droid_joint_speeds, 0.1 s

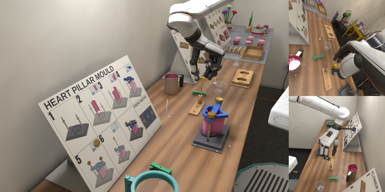R joints -37 25 94 -55 118 118, 467 208 142, 0 -1 -100, -47 -88 1, 34, tips 21 39 177, 34 94 178, 9 94 178, -14 57 94, -30 56 85. Torso joints 426. Base. Camera 25 1139 560, 56 -69 -46, -77 -63 0

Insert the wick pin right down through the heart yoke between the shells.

[0.00, 0.03, 0.01, 0.04, -0.06, 0.05, 0.75, 0.000, 0.000, 0.000, 0.000, 0.000, 0.000, 0.000, 0.000, 0.000, 0.000, 0.000, 0.000, 0.000, 0.000, 0.000, 0.000, 0.000, 0.000, 0.00]
